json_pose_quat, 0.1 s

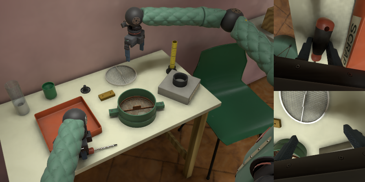R 856 -231 163, 0 0 -100, 0 -100 0, 110. L 734 305 15, 0 0 -100, 81 -58 -1, 34. Camera 190 665 940, 43 -59 -68, -81 -59 -1
{"right": {"position": [0.856, -0.231, 0.163], "rotation": [0.001, 1.000, 0.000, -0.001], "gripper": 0.110}, "left": {"position": [0.734, 0.305, 0.015], "rotation": [0.003, -0.889, -0.458, 0.001], "gripper": 0.034}}

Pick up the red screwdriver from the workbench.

{"left": {"gripper": 0.031}}
